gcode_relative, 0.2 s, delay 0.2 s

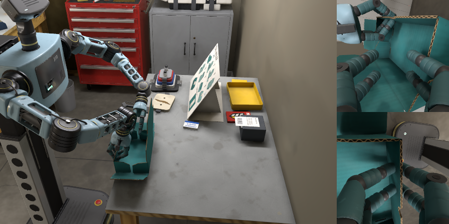R 388 -63 852, -24 -4 -97, -97 -10 24, 0, tips 18 -2 128, 19 11 129, -19 12 130, -19 -1 128. L 433 81 896, 5 -90 -44, -20 42 -88, 39, tips 19 27 131, 19 -28 131, -19 -27 131, -19 29 131. Base. Camera 824 -1050 1826, -17 80 -58, 98 20 -1

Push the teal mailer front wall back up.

T1 G91 G1 X0.0 Y0.0 Z0.0 A0.0 B0.0 C0.0 S22.5
T1 M100 (thumb) 0.0 -16.8 1.3
T1 M100 (index) 0.0 14.3 0.6
T1 M100 (middle) 0.0 14.4 0.6
T1 M100 (ring) 0.0 -18.8 1.4
T2 G91 G1 X0.0 Y0.0 Z0.0 A0.0 B0.0 C0.0 S49.5
